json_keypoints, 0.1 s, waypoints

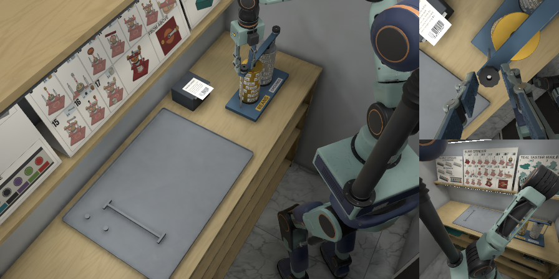R 499 227 254, 0 0 -100, 5 -100 0, 38. Base. Camera -438 731 1252, 55 -22 -81, -37 -93 0
{"arm": {"points": [498.5, 227.4, 373.8, 497.3, 256.2, 253.7, 500.2, 197.8, 253.9]}, "base": [0.0, 0.0, 0.000]}

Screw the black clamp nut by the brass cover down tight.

{"arm": {"points": [498.8, 227.2, 374.2, 498.0, 249.6, 254.1, 500.0, 204.2, 254.3]}, "base": [0.5, -0.4, 0.000]}
